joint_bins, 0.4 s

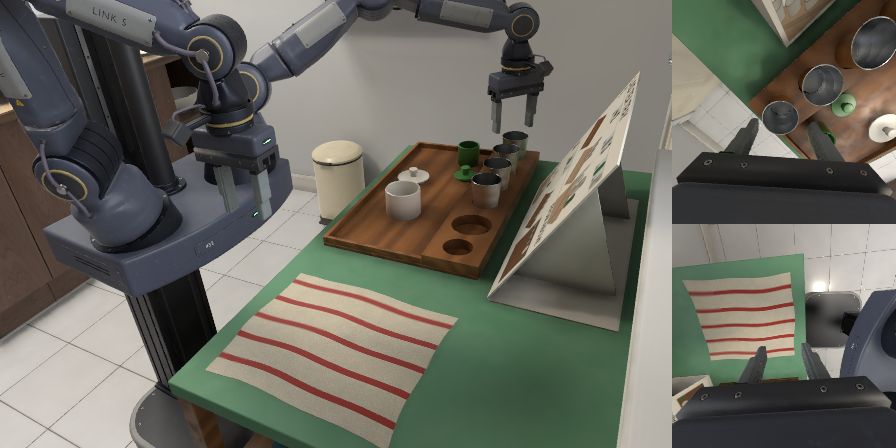R joints -26 14 -7 110 -19 64 -66, 381 -147 219, 0 0 -100, -100 -8 0, 49. L joints 38 49 14 47 -29 75 -65, 540 550 111, 0 0 -100, -65 -76 0, 72. Torso joints 508. Base. Camera 889 -600 571, -53 68 -51, 82 56 -10

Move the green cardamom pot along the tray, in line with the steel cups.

128 128 128 128 128 128 128 115 144 86 128 205 132 94 135 166 128 128 128 128
